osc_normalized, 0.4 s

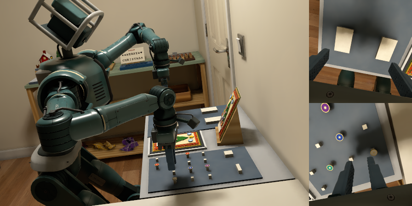R 367 -373 52, 0 2 -100, -14 -99 -2, 26. L 375 116 122, -1 0 -100, 0 -100 0, 110. Base. Camera 388 -1293 535, -5 95 -30, 99 0 -15

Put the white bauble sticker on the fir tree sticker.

[-0.011, -0.148, 0.003, -0.003, -0.012, 0.172, 0.53, 0.000, 0.000, 0.000, 0.000, 0.000, 0.000, -0.99, 0.000, 0.000, 0.000]
